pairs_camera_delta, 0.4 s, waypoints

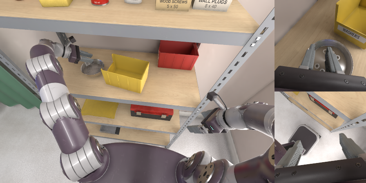R 265 131 549, -25 29 92, 78 -51 37, 94. L -291 -207 787, 70 6 71, 27 90 -34, 28. Camera 610, 0 -59 -81

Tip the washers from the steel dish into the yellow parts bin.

R: position x=+0 y=+0 z=+0 rotation rx=+0.1 ry=+0.0 rz=+0.0 | L: position x=-24 y=+55 z=-30 rotation rx=+0.7 ry=-8.0 rz=-0.1 grip=+7
